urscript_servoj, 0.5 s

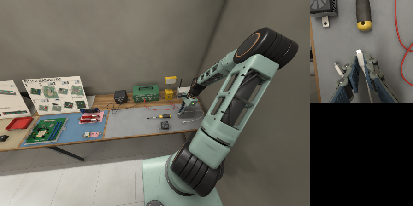R joints 49 46 25 110 -11 37 -117, 426 -155 72, -3 24 -97, 99 12 -1, 11. Torso joints 421. Camera -4 123 751, 63 -10 -77, -16 -99 0
servoj([0.8525, 0.7942, 0.4377, 1.9139, -0.1909, 0.6441, -2.0359])
rq_move(234)
set_torso([0.421])

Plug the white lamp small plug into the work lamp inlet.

servoj([0.7560, 0.7548, 0.3660, 1.9232, 0.0055, 0.5189, -1.6340])
rq_move(243)
